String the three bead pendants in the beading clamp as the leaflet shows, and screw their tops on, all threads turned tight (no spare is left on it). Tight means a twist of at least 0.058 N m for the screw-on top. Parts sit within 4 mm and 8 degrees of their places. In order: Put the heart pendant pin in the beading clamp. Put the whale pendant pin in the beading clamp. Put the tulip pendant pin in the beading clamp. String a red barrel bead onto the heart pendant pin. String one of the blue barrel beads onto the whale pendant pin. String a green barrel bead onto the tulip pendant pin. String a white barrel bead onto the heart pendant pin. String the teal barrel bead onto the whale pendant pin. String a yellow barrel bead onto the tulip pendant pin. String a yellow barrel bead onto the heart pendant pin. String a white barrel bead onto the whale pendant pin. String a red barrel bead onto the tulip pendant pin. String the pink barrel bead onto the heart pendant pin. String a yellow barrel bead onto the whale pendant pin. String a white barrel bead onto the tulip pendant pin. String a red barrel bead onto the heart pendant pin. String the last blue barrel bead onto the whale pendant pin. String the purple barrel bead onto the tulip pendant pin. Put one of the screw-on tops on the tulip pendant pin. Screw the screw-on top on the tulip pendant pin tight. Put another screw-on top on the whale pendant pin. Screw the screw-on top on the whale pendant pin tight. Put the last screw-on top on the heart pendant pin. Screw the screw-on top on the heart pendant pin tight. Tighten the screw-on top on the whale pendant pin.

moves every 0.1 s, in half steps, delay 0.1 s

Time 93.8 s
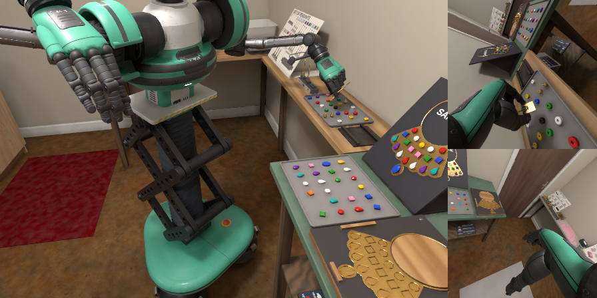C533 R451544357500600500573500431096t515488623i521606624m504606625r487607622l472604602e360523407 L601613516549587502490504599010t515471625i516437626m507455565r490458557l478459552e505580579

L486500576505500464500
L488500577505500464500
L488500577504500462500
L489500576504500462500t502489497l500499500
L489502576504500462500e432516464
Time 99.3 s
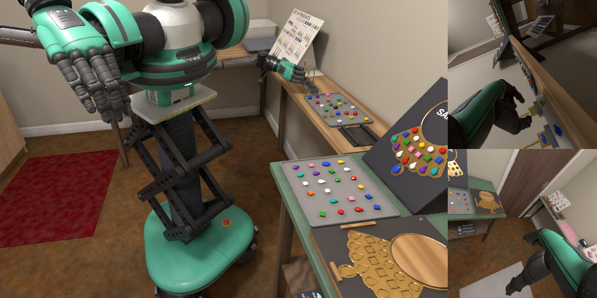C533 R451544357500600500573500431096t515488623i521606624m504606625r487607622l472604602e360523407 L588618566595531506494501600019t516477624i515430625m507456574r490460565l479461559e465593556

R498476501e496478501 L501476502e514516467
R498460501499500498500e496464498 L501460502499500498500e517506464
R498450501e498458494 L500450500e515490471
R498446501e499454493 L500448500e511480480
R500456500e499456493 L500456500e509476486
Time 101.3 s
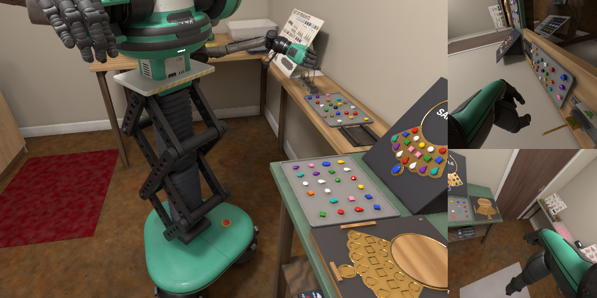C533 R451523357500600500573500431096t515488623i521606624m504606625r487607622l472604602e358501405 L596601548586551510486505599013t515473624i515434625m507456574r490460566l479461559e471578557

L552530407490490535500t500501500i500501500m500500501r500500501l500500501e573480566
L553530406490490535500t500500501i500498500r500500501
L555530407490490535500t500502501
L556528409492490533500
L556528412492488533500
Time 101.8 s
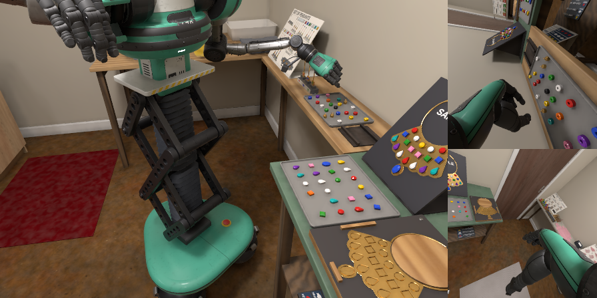C533 R451523357500600500573500431096t515488623i521606624m504606625r487607622l472604602e358501405 L609611523564576512474506596012t515472625i515434625m507456575r490460566l478461560e495580563

L553528414491488532500
L550532420492490531500e592518444
L545534429494492527500
L529528454496496517500
L511522480498498507500
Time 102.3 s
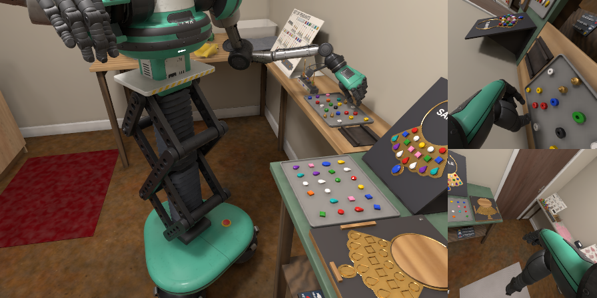C533 R451523357500600500573500431096t515488623i521606624m504606625r487607622l472604602e358501405 L621620504541590512465504593012t515472625i515434625m507456575r490460566l478461560e517584550

L503512495
L500504497
hold
hold
L500500500498500501500
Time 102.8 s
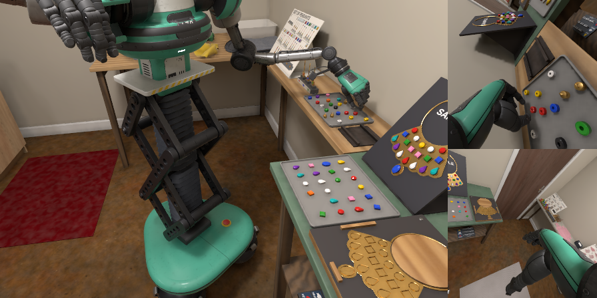C533 R451523357500600500573500431096t515488623i521606624m504606625r487607622l472604602e358501405 L621622503540591511464504593012t515472625i515434625m507456575r490460566l478461560e517584549

hold
hold
L500512503
L500524503500500497500
L500526500
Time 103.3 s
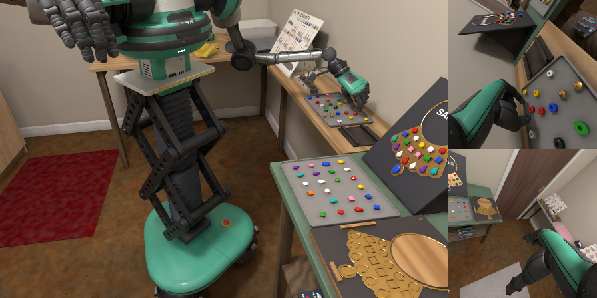C533 R451523357500600500573500431096t515488623i521606624m504606625r487607622l472604602e358501405 L621625503541591511464505593012t515472625i515434625m507456575r490460566l478461560e517584549

L500522500
L500514500
L500508500
L500506500
L500506500
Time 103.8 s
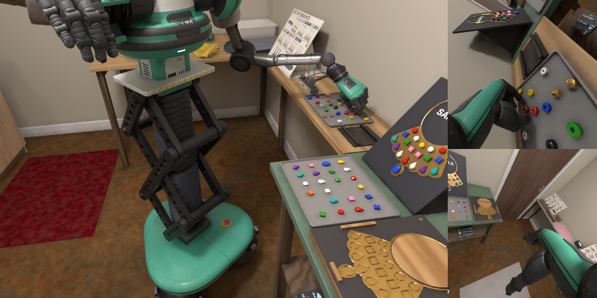C533 R451523357501600500573500431096t515488623i521606624m504606625r487607622l472604602e358501405 L621628503541590511464505593012t514472624i515434625m507456575r490460566l478461560e516584548

Lt501496500i500501500
Lt501494500i500504500
hold
Lt501494500i500504500
Lt502494500i500504501
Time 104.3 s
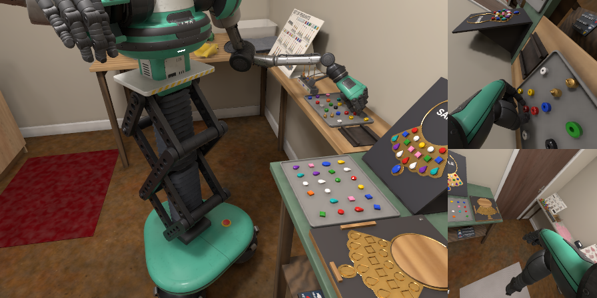C533 R451523357500600500573500431096t515488623i521606624m504606625r487607622l472604602e358501405 L621628503541590511464505593006t513468625i515438625m507456575r490460566l478461560e516585548

Lt502494500
Lt502497499i500501499
Lt503495498i501503498m500500498r500500498l501499498
Lt503493498i501505498m500500497r500500497
Lt503492498i501506499l501500497
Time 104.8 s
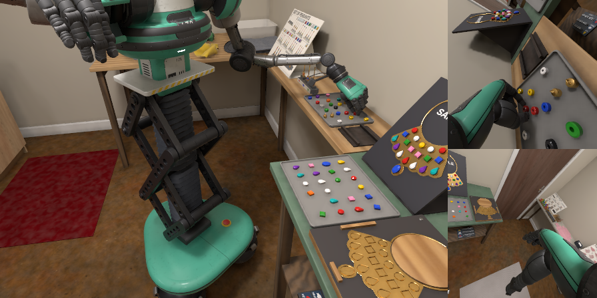C533 R451523357500600500573500431096t515488623i521606624m504606625r487607622l472604602e358501405 L621628503541590511464505593004t513467624i516439625m507456573r490460565l479461559e516585548

Lm500500497r500500497l500500498
hold
L500502500
L500486503
L497468508
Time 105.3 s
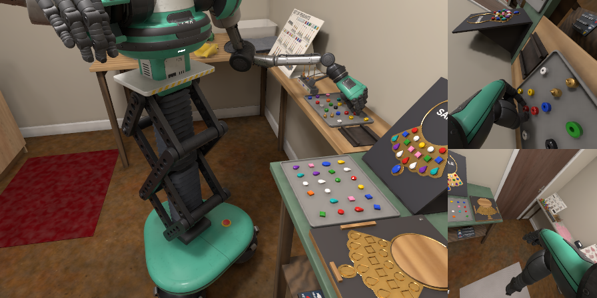C533 R451523357500600500573500431096t515488623i521606624m504606625r487607622l472604602e358501405 L621627503541591511464505593004t514466625i516439626m507456570r490460562l479461557e516584549

L492454528
L487450549t500493499m500500499r500499499l500499499
L478452569e475488535
L474456586e466488537
L472460593
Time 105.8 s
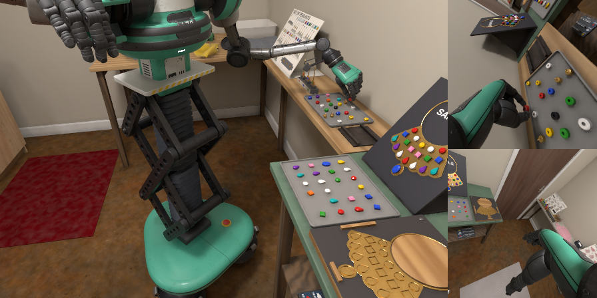C533 R451523357500600500573500431096t515488623i521606624m504606625r487607622l472604602e358501405 L616615518541590511464505593003t514466625i516439626m507456569r490459561l478460556e511581557

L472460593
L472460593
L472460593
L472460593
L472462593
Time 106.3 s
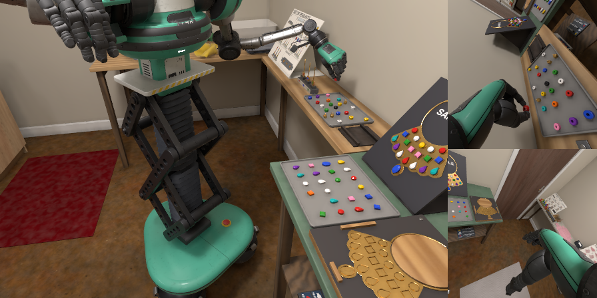C533 R451523357500600500573500431096t515488623i521606624m504606625r487607622l472604602e358501405 L609603543542590511465505593003t514466625i516439626m507456569r490459561l478460556e501576567

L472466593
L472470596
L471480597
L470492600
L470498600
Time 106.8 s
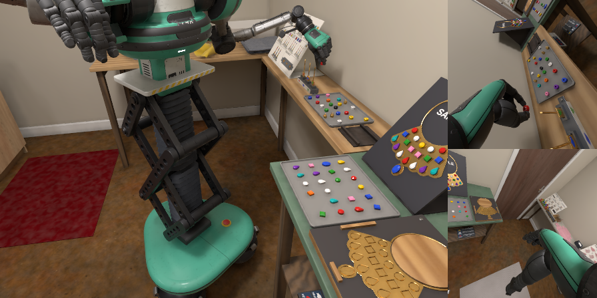C533 R451523357500600500573500431096t515488623i521606624m504606625r487607622l472604602e358501405 L600597569542590510465506593003t514466625i516439626m507456569r490459561l478460556e496572572

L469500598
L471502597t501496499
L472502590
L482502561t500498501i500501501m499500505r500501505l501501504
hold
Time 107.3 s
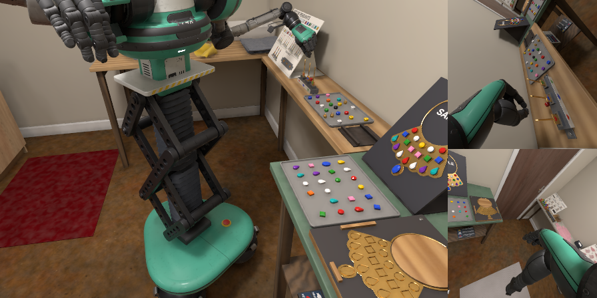C533 R451523357500600500573500431096t515488623i521606624m504606625r487607622l472604602e358501405 L593597592542590510465506593000t515459624i516445625m507456570r490459562l478460556e494568576

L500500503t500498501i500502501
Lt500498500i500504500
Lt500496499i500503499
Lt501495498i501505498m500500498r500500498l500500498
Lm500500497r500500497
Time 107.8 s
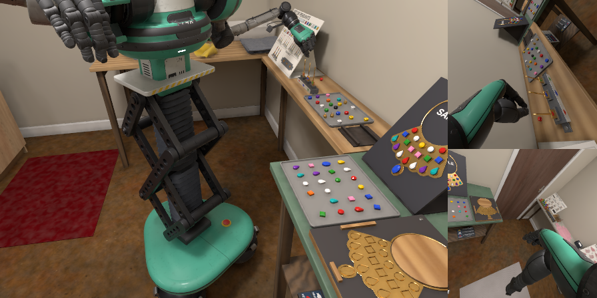C533 R451523357500600500573500431096t515488623i521606624m504606625r487607622l472604602e358501405 L593597593541590510465505593000t515458625i516446626m506456574r490460566l479461559e494568576

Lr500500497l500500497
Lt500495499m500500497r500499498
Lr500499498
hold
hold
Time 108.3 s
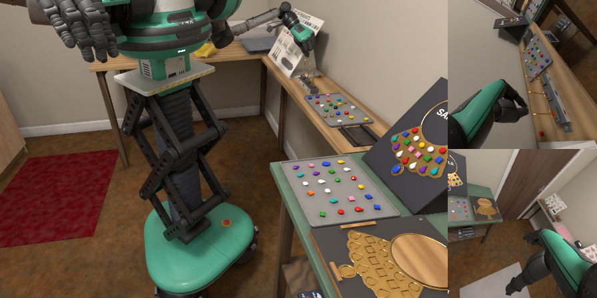C533 R451523357500600500573500431096t515488623i521606624m504606625r487607622l472604602e358501405 L593597593541590511465505593000t515457625i517446625m506456570r490459562l479461556e494568576

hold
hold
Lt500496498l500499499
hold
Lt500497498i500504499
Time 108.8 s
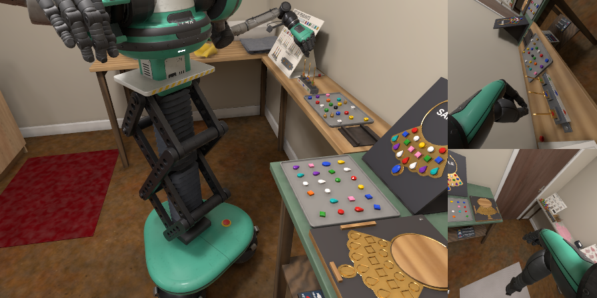C533 R451523357500600500573500431096t515488623i521606624m504606625r487607622l472604602e358501405 L593597593541590510465505593000t515457624i517446625m506456570r490459562l478460556e494568576

hold
L501498502500496500500i501503499
L508498501500486500500t500502500i500499500m500500501r500500501l500500501
L514498501500476500500t500509500i499493500m500501503r500500502l500500502
L518496500502468499500t500512500i498490500m500501504
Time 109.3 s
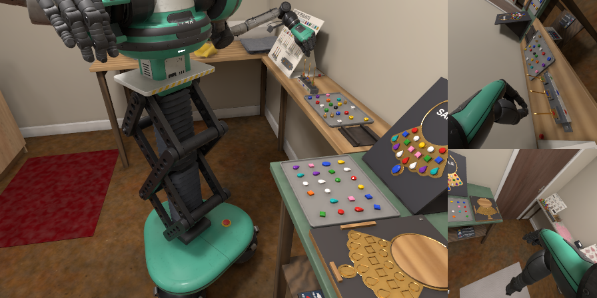C533 R451523357500600500573500431096t515488623i521606624m504606625r487607622l472604602e358501405 L595597593540591514456505590000t515460624i516445626m506456571r490459562l478460556e494569575

L520496501502464499500r500500502l500500502
L520498501500464500500m500500502r500500502
L521498500501464502500
L523498502503464500500
L521498503502464499500i500499500r500501501l501501501
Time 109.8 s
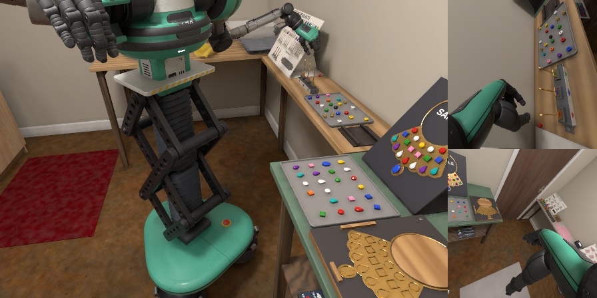C533 R451523357500600500573500431096t515488623i521606624m504606625r487607622l472604602e358501405 L600597594532591528428504569009t515470624i515437626m506457575r490459565l478460558e493571573

L522502504502464499500
L522504507502464499500
L523510509503464500500
L525516513503464500500
L526520515503464500500
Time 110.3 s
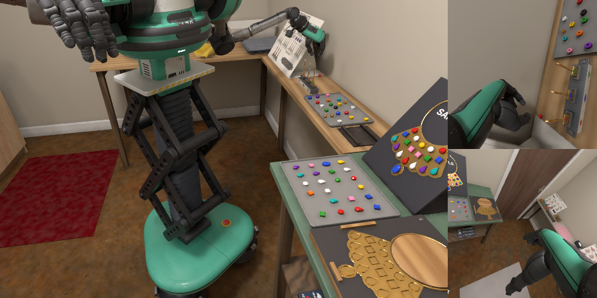C533 R451523357500600500573500431096t515488623i521606624m504606625r487607622l472604602e358501405 L606599597521590538409503541009t515470624i515436625m506457575r490460566l479461559e496574570

L526524517501464502500
L526524517501464502500
L526524517503464500500
L526524517503464500500
L526526517502466499500
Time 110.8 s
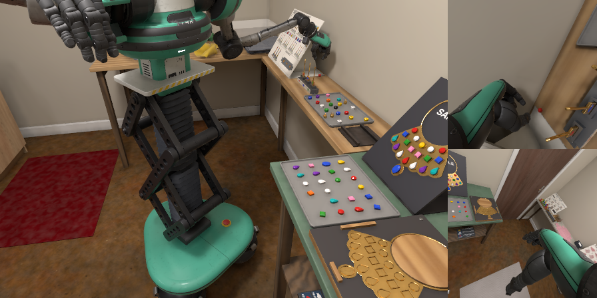C533 R451523357500600500573500431096t515488623i521606624m504606625r487607622l472604602e358501405 L612606602505590543400502508009t515470624i515436625m506457575r490460566l479461559e506577565

L521530519502472499500
L517534520501478502500
L514538522
L510540523
L507544523
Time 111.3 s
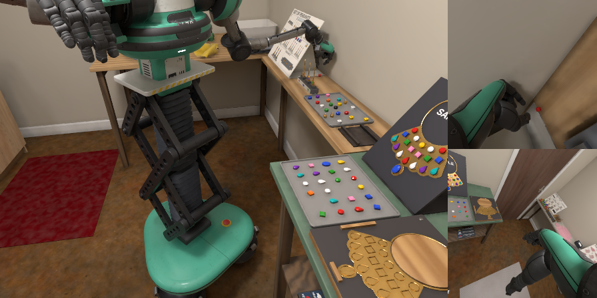C533 R451523357500600500573500431096t515488623i521606624m504606625r487607622l472604602e358501405 L617615608498590544400501492009t515470624i515436625m506457575r490460566l479461559e513578562

L508542522502500499500
L507536520
L505528515
L502516509
L500506503
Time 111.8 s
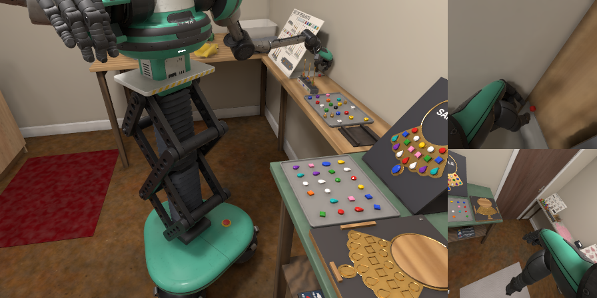C533 R451523357500600500573500431096t515488623i521606624m504606625r487607622l472604602e358501405 L618624613498590544400502491009t515470624i515436625m506457575r490460566l479461559e516577562

hold
L500500500
hold
hold
hold
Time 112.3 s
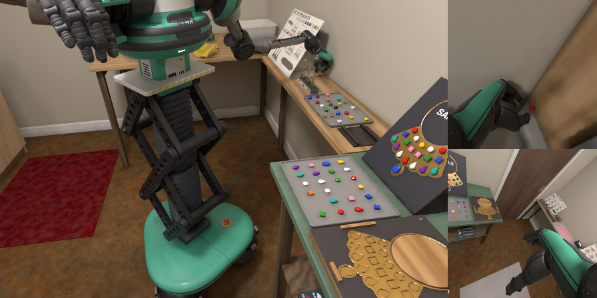C533 R451523357500600500573500431096t515488623i521606624m504606625r487607622l472604602e358501405 L618624613498590544400502492009t515470624i515436625m506457575r490460566l479461559e516577562

L500500500
L500504500
L500510500
L501510502500498500500
L503510500
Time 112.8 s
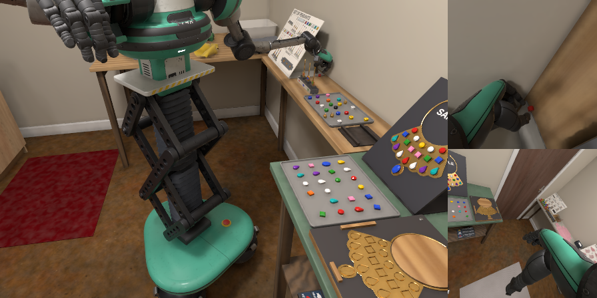C533 R451523357500600500573500431096t515488623i521606624m504606625r487607622l472604602e358501405 L618626613498590544400502491009t515470624i515436625m506457575r490460566l479461559e516577562

L502510499
L500510500501498502500
L498510501
L501508502
L500508500
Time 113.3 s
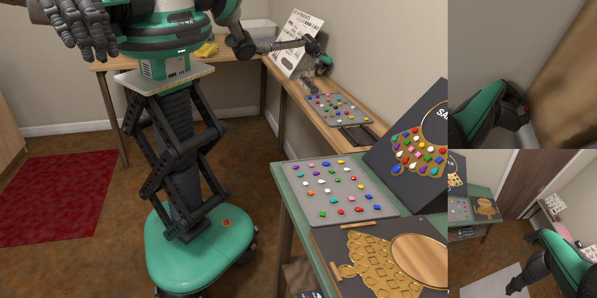C533 R451523357500600500573500431096t515488623i521606624m504606625r487607622l472604602e358501405 L618629613497589544401501490009t515470624i515436625m506457575r490460566l479461559e517577561

L500506500
L500506500
L500500500
Lt501499500
hold
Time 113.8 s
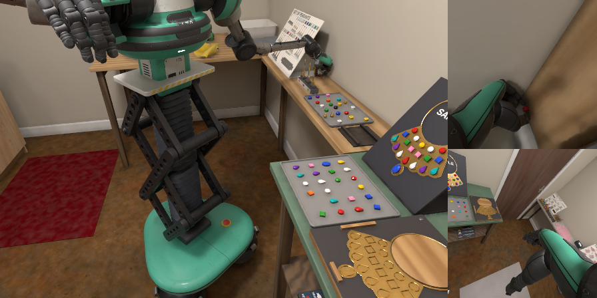C533 R451523357500600500573500431096t515488623i521606624m504606625r487607622l472604602e358501405 L619629613497589545401502490009t514470624i515436625m506457575r490460566l479461559e518577561

hold
hold
hold
hold
Lt501498500i500502500
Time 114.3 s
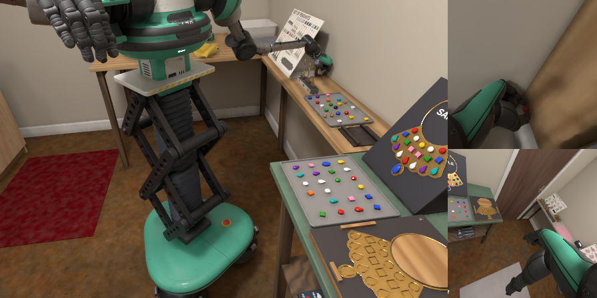C533 R451523357500600500573500431096t515488623i521606624m504606625r487607622l472604602e358501405 L619629613497589545401502490008t515470624i515436625m506457575r490460566l479461559e518577561

Lt500496500i500504500
Li500505500
L500500500t500496500i500505500
Lt501496500i501506500
Lt500496500i501506500
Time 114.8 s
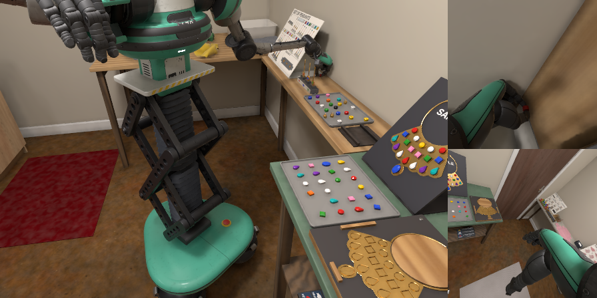C533 R451523357500600500573500431096t515488623i521606624m504606625r487607622l472604602e358501405 L619629613497589545401502490002t515465624i516441626m506457574r490460566l479461559e518577561

Lt500499500i500503499
Lt500497499i501505498m500500498r500500499l500500499
Lm500500497r500500497l500500498
Lt501494499i501506499
Lm500500497l500500498
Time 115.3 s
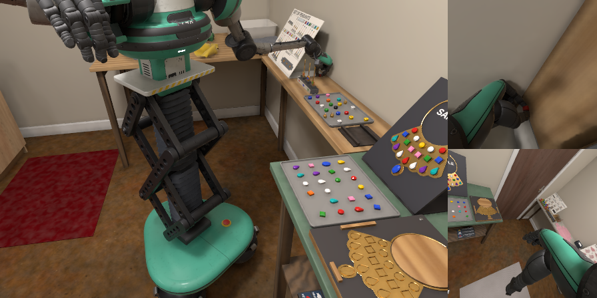C533 R451523357500600500573500431096t515488623i521606624m504606625r487607622l472604602e358501405 L619629613497589545401502490000t515465624i516443626m506457572r490460564l479461557e518577561

Lr500499498
L500500500
L499494498
L498486494
L498480491
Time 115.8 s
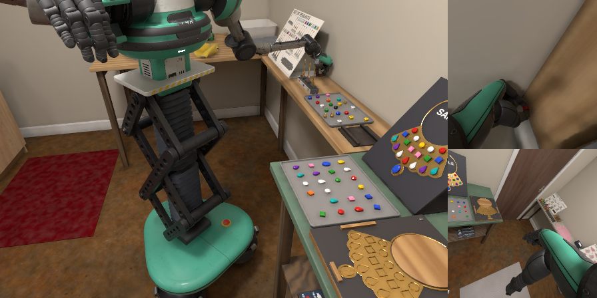C533 R451523357500600500573500431096t515488623i521606624m504606625r487607622l472604602e358501405 L618628612497589544401502490000t515465625i516443626m506456570r490459562l479461556e517577561

L495478488
L494480487
L494482487
L498488491
L499494496
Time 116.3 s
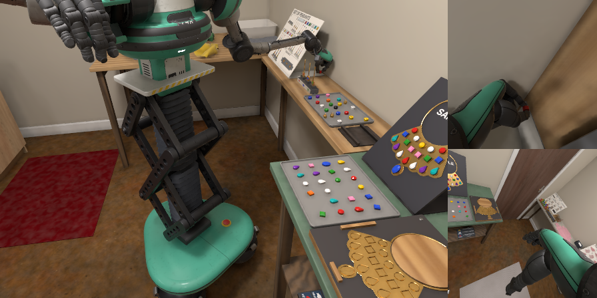C533 R451523357500600500573500431096t515488623i521606624m504606625r487607622l472604602e358501405 L617623609497589545401502490000t515465625i516443626m506456570r490459562l479461556e514578561

hold
hold
hold
hold
hold
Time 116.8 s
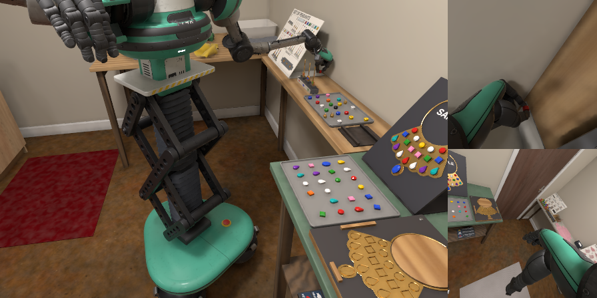C533 R451523357500600500573500431096t515488623i521606624m504606625r487607622l472604602e358501405 L617623609497589545401501490000t515465625i516443626m506456570r490459562l479461556e514578561

L500492482
L498486462
L498484449
L500482442500498500500
L501488428497492500500
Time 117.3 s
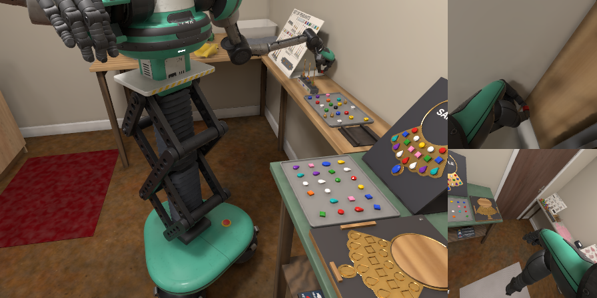C533 R451523357500600500573500431096t515488623i521606624m504606625r487607622l472604602e358501405 L617619599497589545401502489000t515465625i516443626m506456570r490459562l479461556e512581557

L504492417497488500500
L506498407497486500500
L507498404497484500500
L507498404499484498500
L507498404499486498500
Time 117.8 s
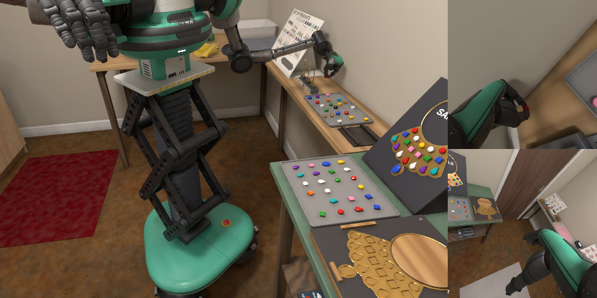C533 R451523357500600500573500431096t515488623i521606624m504606625r487607622l472604602e358501405 L618618574492591542403503476000t515465625i516443626m506456570r490459562l479461556e514587545

L505500403497486500500
L507500404497486500500
L504500407498484501500
L499502408497484500500
L498502409497484500500
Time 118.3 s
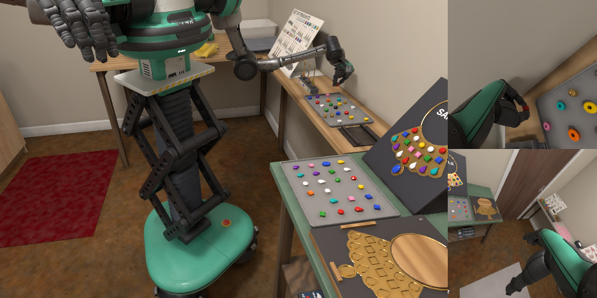C533 R451523357500600500573500431096t515488623i521606624m504606625r487607622l472604602e358501405 L619619548487591538407503462000t515465625i516443626m506456570r490459562l479461556e519589530

L495502412499482498500e516498454
L493500413499480498500e519494473
L493504413496480498500e520494474
L493504416496482498500e526492475
L493506419497482500500e523492472
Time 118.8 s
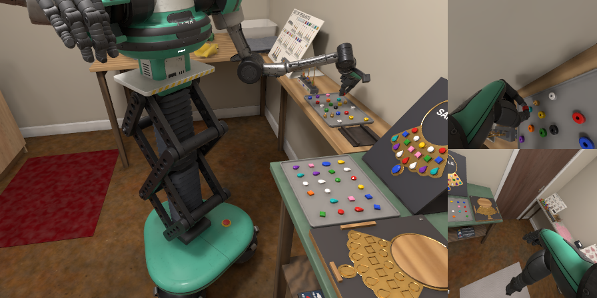C533 R451523357500600500573500431096t515488623i521606624m504606625r487607622l472604602e358501405 L617620524482593533416503446000t515465625i516443626m506457570r490459562l479461556e524588521

L496512440499486498500e516492470
L497522463497492500500
L497526481
L498528491e503500503
L500518497e504500510
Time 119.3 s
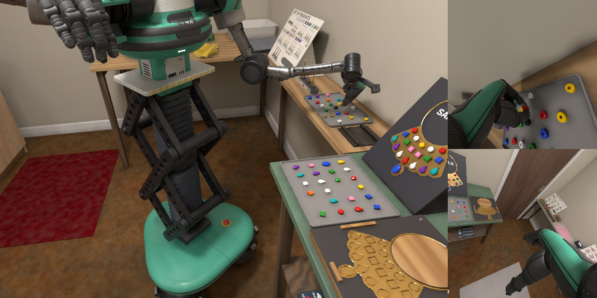C533 R451523357500600500573500431096t515488623i521606624m504606625r487607622l472604602e358501405 L616625514480593531420503440000t515465625i516443626m506457570r490459562l479461556e526587516

hold
hold
hold
L498500501500498500500
L498504501
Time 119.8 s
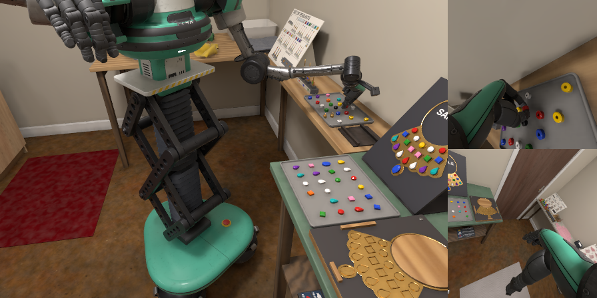C533 R451523357500600500573500431096t515488623i521606624m504606625r487607622l472604602e358501405 L616626514480593531420503440000t515465625i516443626m506457570r490459562l479461556e526587517

L500506500
L500506500
L500504500
L500504500
L500506500
